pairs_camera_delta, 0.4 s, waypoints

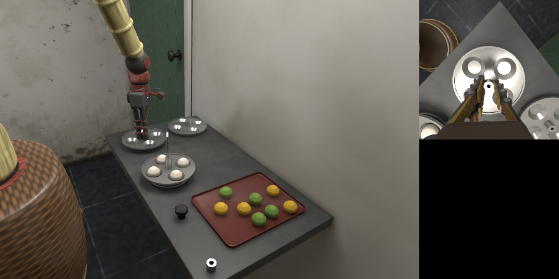R -260 -26 1092, -4 87 48, 15 -47 87, 20. Base. Camera 1323, 4 -87 -49

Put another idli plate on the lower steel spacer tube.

position x=+24 y=-52 z=-71 rotation rx=-0.2 ry=+0.0 rz=+0.0 grip=-10 | base forward=+0 left=+0 turn_left=+0.0
